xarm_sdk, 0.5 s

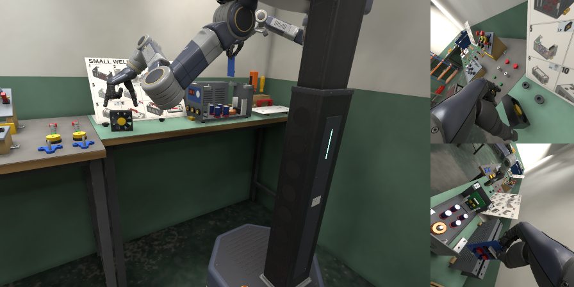R 536 -132 1124, 40 4 -92, 0 100 4, 0, tips 15 40 124, 23 53 125, 6 52 125, -10 43 56, -22 42 51. L 396 489 927, -1 0 -100, -28 -96 0, 65, tips 15 8 124, 15 -101 125, 6 -44 74, -10 -41 66, -21 -40 59. Base. Camera -550 689 1104, 78 -53 -34, -55 -83 5
right.set_servo_cartesian([536.0, -132.4, 1123.8, 177.5, 23.7, 178.9])
right.set_gripper_position(0)
right.move_thumb(14.8, 40.1, 123.7)
right.move_index(23.3, 53.1, 125.4)
right.move_middle(5.8, 52.3, 125.3)
right.move_ring(-9.9, 43.2, 55.8)
right.move_little(-21.7, 41.6, 51.4)
left.set_servo_cartesian([395.7, 489.3, 927.3, 180.0, 0.3, -16.4])
left.set_gripper_position(576)
left.move_thumb(14.8, 7.6, 124.0)
left.move_index(14.8, -101.3, 125.1)
left.move_middle(6.1, -43.6, 74.5)
left.move_ring(-10.3, -40.6, 66.4)
left.move_little(-21.4, -39.5, 59.2)
base.move(0.0, 0.0, 0.0)

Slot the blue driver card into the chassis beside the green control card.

right.set_servo_cartesian([485.0, -18.7, 1133.1, 178.9, 23.8, 179.4])
right.move_thumb(15.9, 51.3, 119.1)
right.move_index(22.3, 48.5, 123.2)
right.move_middle(6.0, 47.7, 122.4)
right.move_ring(-10.3, 42.6, 56.0)
right.move_little(-21.1, 41.1, 51.8)
left.set_servo_cartesian([395.5, 489.3, 926.2, 179.9, 0.3, -16.3])
left.move_thumb(14.7, 7.5, 124.1)
left.move_index(14.7, -101.3, 125.4)
left.move_middle(6.1, -43.6, 74.4)
left.move_little(-21.3, -39.5, 58.6)
